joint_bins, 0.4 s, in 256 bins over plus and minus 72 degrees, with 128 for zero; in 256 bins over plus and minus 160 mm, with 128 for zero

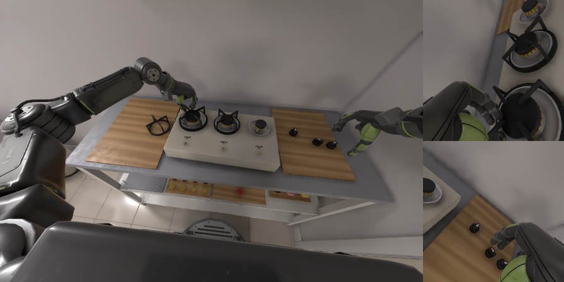R joints 91 93 -80 127 76 -68 37, 398 -374 201, 0 1 -100, 100 0 0, 78, tips 15 0 125, 24 93 125, 7 94 125, -10 41 65, -22 39 59. L joints 78 45 -75 89 84 -58 -16, 574 161 131, 11 6 -99, -57 82 -2, 16, tips 15 -31 125, 24 -62 126, 6 -62 125, -10 -41 65, -21 -40 58. Torso joints 437. Base. Camera 96 6 547, 59 6 -80, 10 -99 0

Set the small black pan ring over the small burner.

128 128 128 128 128 128 128 209 128 128 128 128 128 128 128 128 128 128 128 128 128 128 128 133 134 132 131 131 121 127 48 128 128 128 128 128 128 128 128 128 128 128 128 128 129 129 128 128 128 128
